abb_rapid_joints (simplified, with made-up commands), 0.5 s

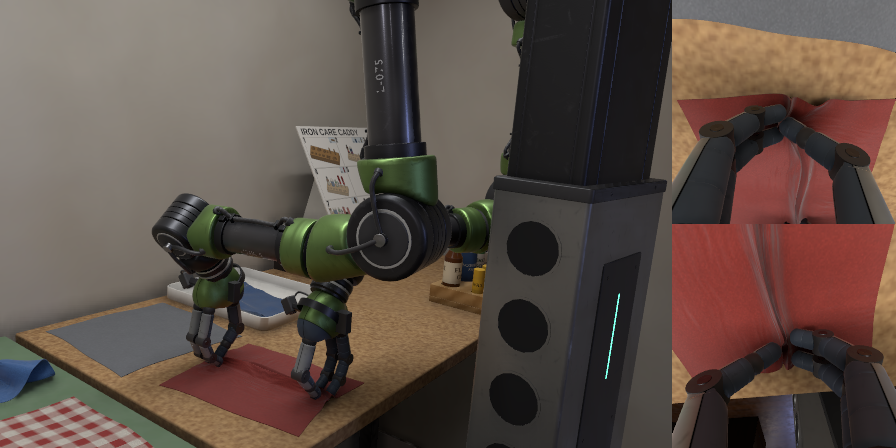R joints -74 -7 96 19 -54 150, 164 167 814, 0 -1 -100, 13 -99 1, 8, tips 0 -11 140, 12 14 143, -12 14 143. L joints 16 -17 106 39 -94 83, 349 227 820, 0 1 -100, 13 -99 -1, 0, tips 0 5 142, 12 -7 145, -12 -7 144. Torso joints 715. Base. Camera -419 752 1226, 69 -70 -19, -71 -71 6
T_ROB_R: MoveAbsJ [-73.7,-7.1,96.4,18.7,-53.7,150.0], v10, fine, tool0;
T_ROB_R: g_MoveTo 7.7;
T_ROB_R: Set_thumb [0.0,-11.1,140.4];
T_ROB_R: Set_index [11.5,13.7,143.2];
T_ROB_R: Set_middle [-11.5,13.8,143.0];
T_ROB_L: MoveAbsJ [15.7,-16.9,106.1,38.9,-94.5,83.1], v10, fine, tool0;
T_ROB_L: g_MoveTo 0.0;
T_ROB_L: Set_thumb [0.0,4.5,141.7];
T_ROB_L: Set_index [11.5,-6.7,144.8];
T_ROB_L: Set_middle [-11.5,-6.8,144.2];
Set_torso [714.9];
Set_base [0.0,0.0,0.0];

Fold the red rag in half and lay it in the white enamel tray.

T_ROB_R: MoveAbsJ [-73.7,-7.2,96.5,18.8,-53.6,149.9], v10, fine, tool0;
T_ROB_R: g_MoveTo 15.8;
T_ROB_R: Set_thumb [0.0,-16.6,144.7];
T_ROB_R: Set_index [11.5,15.5,145.4];
T_ROB_R: Set_middle [-11.5,15.1,146.3];
T_ROB_L: g_MoveTo 0.1;
T_ROB_L: Set_thumb [0.0,-7.6,135.2];
T_ROB_L: Set_index [11.5,4.2,139.6];
T_ROB_L: Set_middle [-11.5,3.6,139.3];
